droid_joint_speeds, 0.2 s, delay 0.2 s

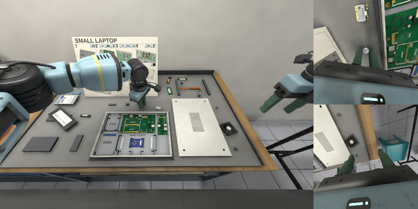R joints 130 76 -87 114 -82 101 -139, 429 -404 183, -1 -1 -100, -3 -100 1, 70. L joints 120 16 -104 76 94 -77 -58, 577 77 27, 0 0 -100, -89 45 0, 19. Torso joints 377. Base. Head 0 50. Camera 202 0 474, 64 0 -77, 0 -100 0

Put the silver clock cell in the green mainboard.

[0.00, 0.00, 0.00, -0.01, 0.00, 0.00, 0.00, 0.36, 0.18, 0.01, 0.03, 0.36, 0.08, -0.07, 0.33, 0.85, -0.002, 0.000, 0.000, 0.00, 0.00, 0.00]
